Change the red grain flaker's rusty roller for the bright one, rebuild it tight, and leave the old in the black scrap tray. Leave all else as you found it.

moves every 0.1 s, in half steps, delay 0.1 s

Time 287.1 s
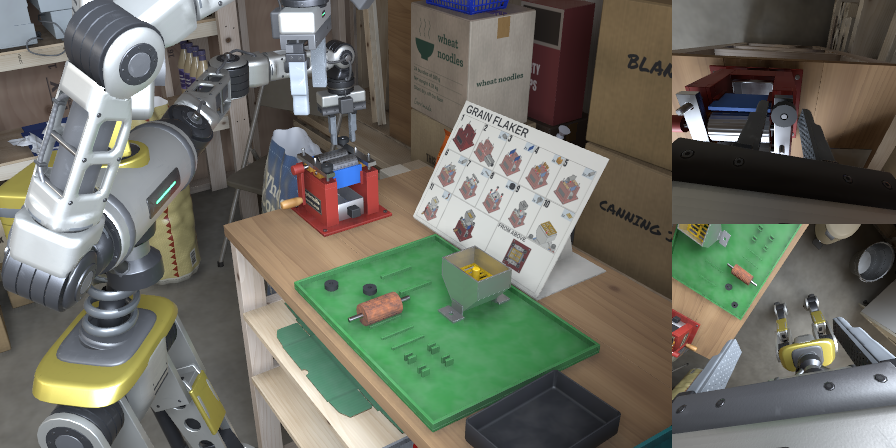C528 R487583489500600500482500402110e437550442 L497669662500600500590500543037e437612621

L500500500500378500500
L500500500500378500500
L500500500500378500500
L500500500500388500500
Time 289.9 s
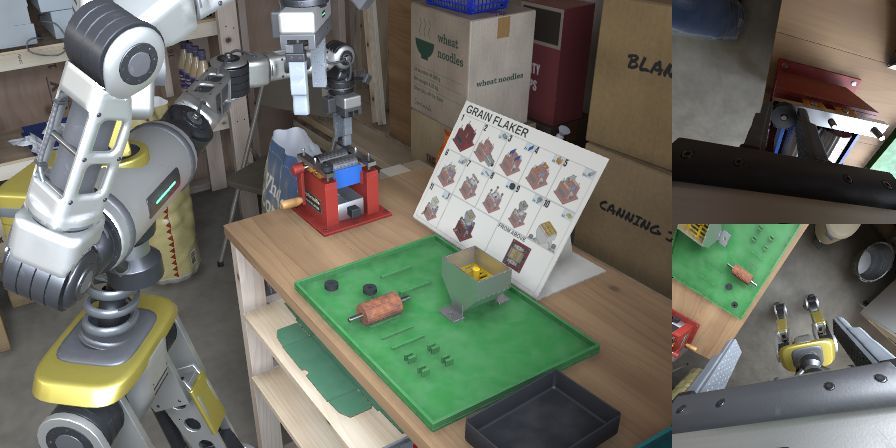C528 R487583489500600500482500402110e436550442 L497669662500600500540500408028e437612621

L500500498500622502500
L500500498500622500500
L500500498500622500500
L500500498500622500500
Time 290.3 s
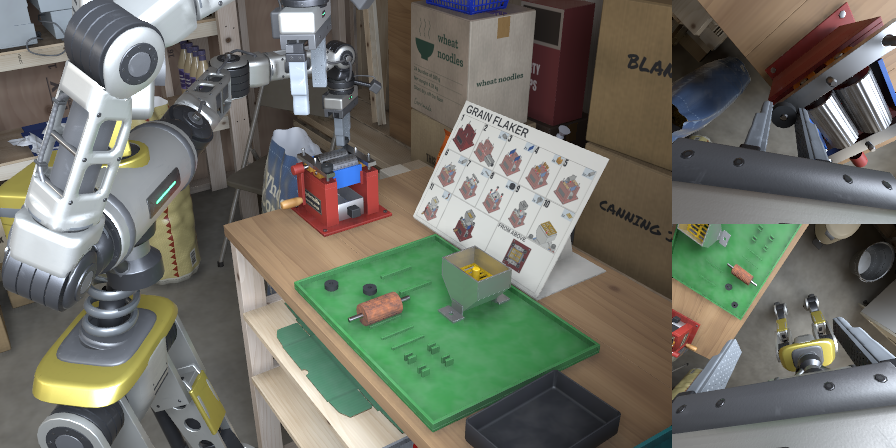C528 R487583489500600500482500402110e436550442 L497669662500600500453500411028e437612621

L500500500500622500500
L500500500500622500500
L500500500500622500500
L500500500500622500500
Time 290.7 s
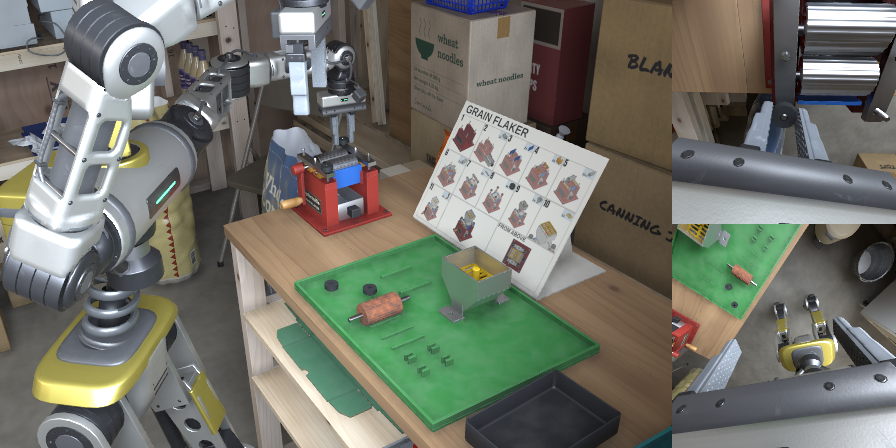C528 R487583489500600500482500402110e437550442 L497669662500600500402500481028e438612621

L500500500500622500500
L500500500500622500500
L500500500500596500500
L500500500500548500500
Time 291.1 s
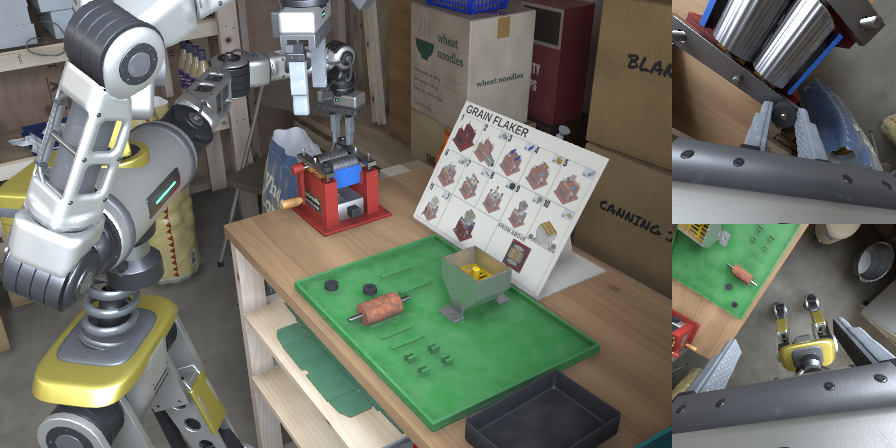C528 R487583489500600500482500402110e437550442 L496669662500600500423500564028e438612621

hold
hold
L500500500500500500510
hold
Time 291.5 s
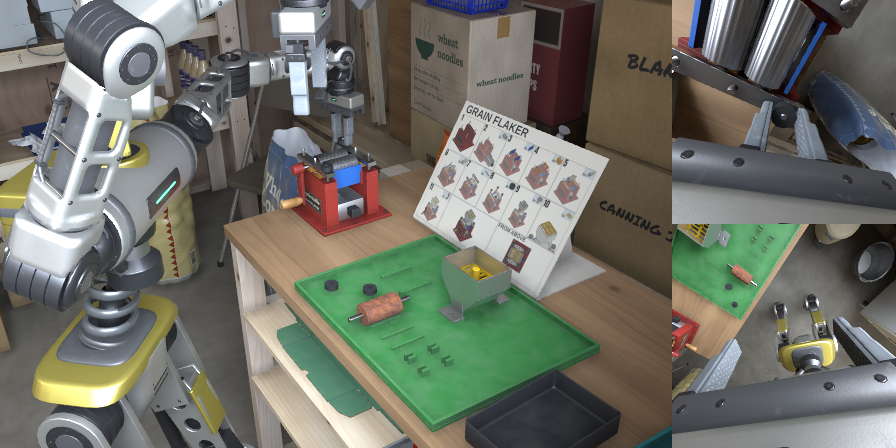C528 R487583489500600500482500402110e436550442 L496669662500600500431500572030e438612621

L500500500500492500500
L500500500500450500500
L500500500500406500500e496506501
L500500500500386500500
